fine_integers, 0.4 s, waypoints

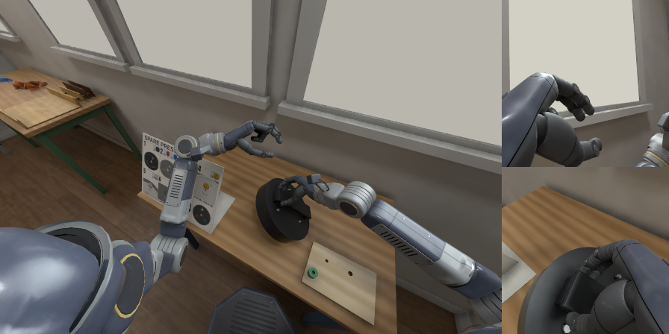R 450 -21 1048, -16 62 -77, 98 16 -8, 48, tips 15 16 124, 23 79 125, 6 79 125, -10 43 56, -22 42 51. L 468 37 1249, -1 -92 -39, -55 33 -77, 30, tips 15 -24 125, 23 -69 125, 6 -69 125, -10 -40 66, -22 -39 60. Base. Camera 110 18 1557, 65 15 -74, 23 -97 0
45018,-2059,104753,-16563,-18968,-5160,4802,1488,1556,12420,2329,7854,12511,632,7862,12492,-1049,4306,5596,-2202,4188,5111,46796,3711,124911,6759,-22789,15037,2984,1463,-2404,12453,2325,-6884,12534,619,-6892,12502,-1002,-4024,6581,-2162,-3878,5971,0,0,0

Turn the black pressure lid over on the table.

44688,2771,101259,-18590,-20683,-2670,3359,1612,5058,11420,2161,5910,12113,535,6024,11980,-1070,4332,5557,-2133,4101,5186,46828,3694,124899,6755,-22791,15046,2986,1463,-2357,12471,2323,-6901,12538,616,-6898,12498,-1009,-4069,6489,-2139,-3871,5976,13,-1,-1
